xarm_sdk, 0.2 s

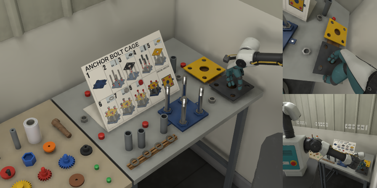R 292 -651 69, -23 25 -94, 63 -70 -34, 53, tips 15 13 124, 24 81 126, 6 81 126, -10 40 66, -21 39 59. Base. Camera 193 784 1237, 27 -70 -66, -94 -34 -2
arm.set_servo_cartesian([292.0, -651.3, 69.0, -160.0, 0.0, 42.2])
arm.set_gripper_position(466)
arm.move_thumb(15.0, 13.0, 124.2)
arm.move_index(23.7, 80.6, 125.6)
arm.move_middle(6.1, 80.6, 125.6)
arm.move_ring(-9.9, 40.3, 66.4)
arm.move_little(-21.3, 39.3, 59.4)
base.move(0.0, 0.0, 0.0)

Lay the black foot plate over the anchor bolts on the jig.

arm.set_servo_cartesian([285.0, -658.5, 61.9, -159.6, 0.1, 40.3])
arm.move_thumb(15.0, 13.1, 124.2)
arm.move_index(23.8, 80.5, 125.6)
arm.move_middle(5.9, 80.6, 125.6)
arm.move_ring(-9.9, 40.4, 66.5)
arm.move_little(-20.9, 39.2, 58.7)
base.move(0.1, -0.1, 0.0)
